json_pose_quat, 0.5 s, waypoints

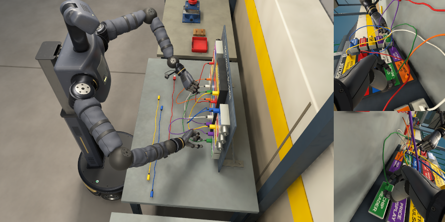R 621 -240 76, 90 -7 -44, 5 100 -5, 15, tips 15 27 124, 15 69 126, 6 43 74, -10 40 66, -21 39 59. L 629 83 153, 82 -2 -58, 2 100 -1, 14, tips 15 -27 124, 15 -67 125, 7 -43 74, -10 -41 65, -21 -39 59. Base. Camera 434 -960 1260, 0 62 -78, 100 -1 0
{"right": {"position": [0.621, -0.240, 0.076], "rotation": [0.529, 0.009, 0.847, -0.038], "gripper": 0.015, "thumb": [0.015, 0.027, 0.124], "index": [0.015, 0.069, 0.126], "middle": [0.006, 0.043, 0.074], "ring": [-0.010, 0.040, 0.066], "little": [-0.021, 0.039, 0.059]}, "left": {"position": [0.629, 0.083, 0.153], "rotation": [0.460, 0.006, 0.888, -0.010], "gripper": 0.014, "thumb": [0.015, -0.027, 0.124], "index": [0.015, -0.067, 0.125], "middle": [0.007, -0.043, 0.074], "ring": [-0.010, -0.041, 0.065], "little": [-0.021, -0.039, 0.059]}, "base": [0.000, 0.000, 0.000]}

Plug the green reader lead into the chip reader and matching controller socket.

{"right": {"position": [0.621, -0.241, 0.076], "rotation": [0.529, 0.009, 0.848, -0.038], "gripper": 0.013, "index": [0.015, 0.065, 0.125], "middle": [0.006, 0.044, 0.074], "little": [-0.021, 0.040, 0.060]}, "left": {"position": [0.628, 0.082, 0.154], "rotation": [0.459, 0.007, 0.888, -0.010], "ring": [-0.010, -0.040, 0.066], "little": [-0.021, -0.040, 0.059]}}
